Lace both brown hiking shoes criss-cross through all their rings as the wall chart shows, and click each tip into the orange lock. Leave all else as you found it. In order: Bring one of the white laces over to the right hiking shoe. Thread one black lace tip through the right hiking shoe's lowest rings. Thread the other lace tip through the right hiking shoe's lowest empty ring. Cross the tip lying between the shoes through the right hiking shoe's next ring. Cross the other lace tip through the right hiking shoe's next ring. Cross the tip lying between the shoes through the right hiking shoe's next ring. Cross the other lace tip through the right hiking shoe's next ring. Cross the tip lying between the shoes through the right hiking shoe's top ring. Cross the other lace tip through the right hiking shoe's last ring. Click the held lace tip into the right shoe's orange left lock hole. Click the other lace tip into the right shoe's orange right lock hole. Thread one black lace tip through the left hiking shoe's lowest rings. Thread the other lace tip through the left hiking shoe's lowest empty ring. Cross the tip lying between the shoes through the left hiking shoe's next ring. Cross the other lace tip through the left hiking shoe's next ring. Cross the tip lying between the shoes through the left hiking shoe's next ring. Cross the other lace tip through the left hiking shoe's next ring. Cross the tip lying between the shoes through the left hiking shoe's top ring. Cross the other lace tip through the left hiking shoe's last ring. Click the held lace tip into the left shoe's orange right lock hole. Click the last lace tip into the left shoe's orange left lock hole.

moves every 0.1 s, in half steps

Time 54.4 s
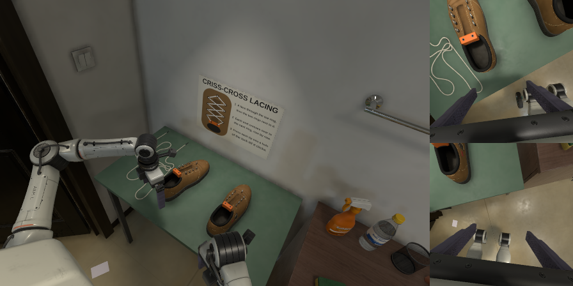C543 R519682297500600500557500418128e532626224 L459697381500600500558500418128e385641374

hold
R500496500 L500496500
R500482500e500482500 L500482500e500482500
R500466500e500464500 L500466500e500464500
R500454500e500456500 L500454500e500456500
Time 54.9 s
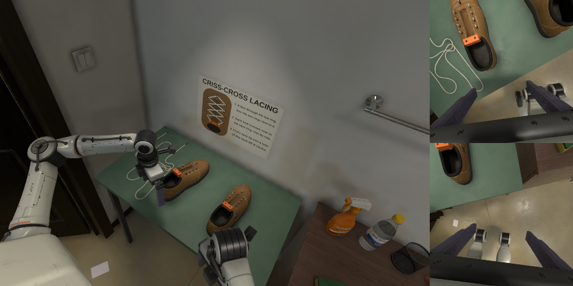C543 R519678297500600500557500418128e532622224 L459693381500600500558500418128e385637374

R500448500e498454502 L500448500e502456500
R500450500e498456500 L500450500e502456500
R500458500e500460500 L500458500e500458500
R500462500e500460500 L500462500e500460500
R500464500e500460500 L500462500e500460500
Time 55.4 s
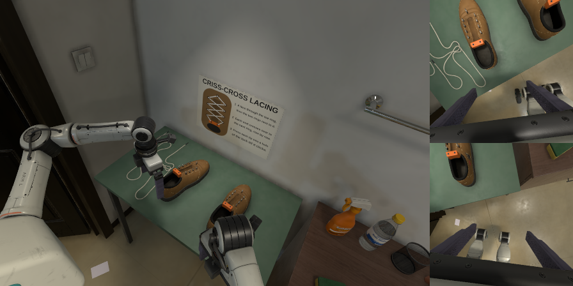C543 R519664297500600500557500418128e532610224 L459679381500600500558500418128e385625374

R500470500e502464498 L500470500e498462500
Re502478498 L500486500e498476502
R500498500
hold
hold
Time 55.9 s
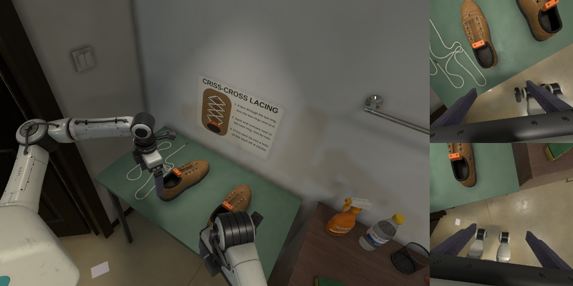C543 R519662297500600500557500418128e532605224 L459676381500600500558500418128e385620374

hold
hold
L502500500
L508500502502502498500
L517500506507504495500
L529502508510506492500
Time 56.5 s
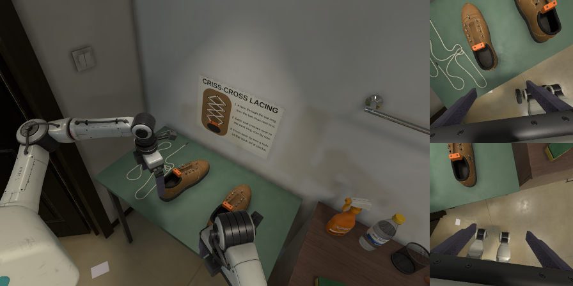C543 R519661297500600500557500418128e532605224 L461676382502600502557501418128e386620374

L539502509512508490500
L551500511517510487500
L561498511520512484500e519484498
L572496510522516482500e521480496
L582492508527522479500e525484497
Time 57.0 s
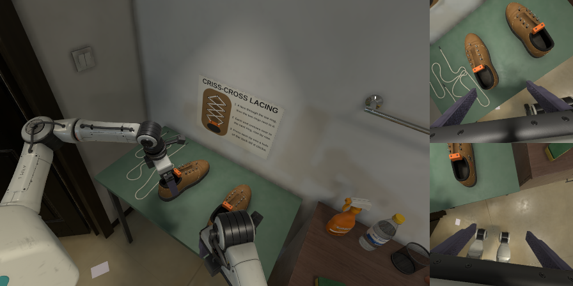C543 R519661297500600500557500418128e532605224 L474676385513598516549507413128e391617374

L594488500527526477500e527488498
L603482490528532473500e529486496
L612476475531538472500e532484495
L618470456531542470500e534482493
L621468434530550468500e537482490
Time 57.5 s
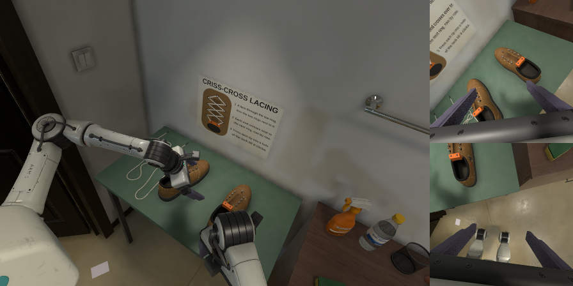C543 R519661297500600500557500418128e532605224 L505671380546582534522526406128e401612372

L619466414530558468500e537484490
L607472405533560470500e537488492
L581484419536554475500e530496494
L556496443537548479500e516504500
L539504451536546483500e508508502
